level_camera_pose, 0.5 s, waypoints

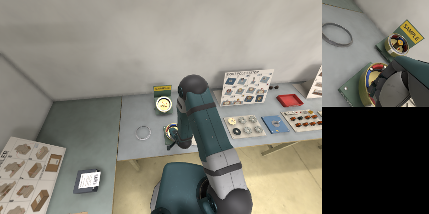R 81 887 354, 0 100 0, -27 0 96, 0, tips 21 44 80, 17 47 124, 6 43 75. Base. Head 14 55. Camera 1758, 0 82 57, 100 0 0
R520722339500600500473500596000t500500500i500500500m500500500 B500500500 E500500

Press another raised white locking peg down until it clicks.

R525715339500600500477500597000i500502501m500500501
